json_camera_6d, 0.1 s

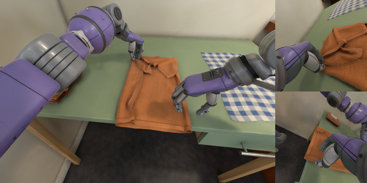R 151 52 358, 0 70 72, -96 -19 19, 38, tips 15 20 124, 21 73 125, 4 73 125, -13 74 122. L -9 -170 617, 0 70 72, -76 46 -45, 8, tips 15 -35 124, 21 -59 125, 4 -59 125, -13 -59 122. Base. Head 6 46. Camera 1148, 0 -70 -72
{"right": {"position": [0.151, 0.052, 0.358], "rotation": [-0.270, 0.690, -0.671, -0.963, -0.191, 0.191], "gripper": 0.038, "thumb": [0.015, 0.020, 0.124], "index": [0.021, 0.073, 0.125], "middle": [0.004, 0.073, 0.125], "ring": [-0.013, 0.074, 0.122]}, "left": {"position": [-0.009, -0.170, 0.617], "rotation": [0.647, 0.547, -0.531, -0.762, 0.462, -0.453], "gripper": 0.008, "thumb": [0.015, -0.035, 0.124], "index": [0.021, -0.059, 0.125], "middle": [0.004, -0.059, 0.125], "ring": [-0.013, -0.059, 0.122]}, "base": [0.000, 0.000, 0.000], "head": [0.100, 0.800]}

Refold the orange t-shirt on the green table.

{"right": {"position": [0.151, 0.052, 0.358], "rotation": [-0.270, 0.690, -0.671, -0.963, -0.191, 0.191], "gripper": 0.038, "thumb": [0.015, 0.021, 0.124], "index": [0.021, 0.073, 0.125], "middle": [0.004, 0.073, 0.125], "ring": [-0.013, 0.074, 0.122]}, "left": {"position": [-0.013, -0.180, 0.606], "rotation": [0.647, 0.549, -0.530, -0.763, 0.462, -0.453], "gripper": 0.009, "thumb": [0.015, -0.036, 0.124], "index": [0.021, -0.059, 0.125], "middle": [0.004, -0.058, 0.125], "ring": [-0.013, -0.059, 0.122]}, "base": [0.000, 0.000, 0.000], "head": [0.097, 0.800]}
